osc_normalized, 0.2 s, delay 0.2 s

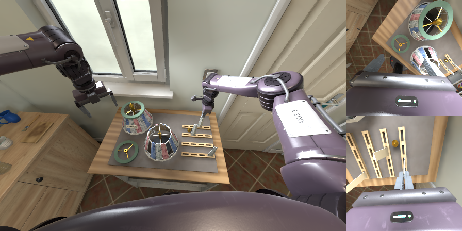R 611 -272 181, 0 0 -100, 98 -18 0, 4. L 533 282 400, 0 0 -100, 49 -87 0, 110. Base. Camera 134 -8 807, 62 -7 -78, -11 -99 0

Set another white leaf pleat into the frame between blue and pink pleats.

[0.048, 0.282, 0.108, 0.028, -0.018, -0.346, 1.00, 0.000, 0.000, 0.000, 0.000, 0.000, 0.000, -1.00, 0.000, 0.000, 0.000]
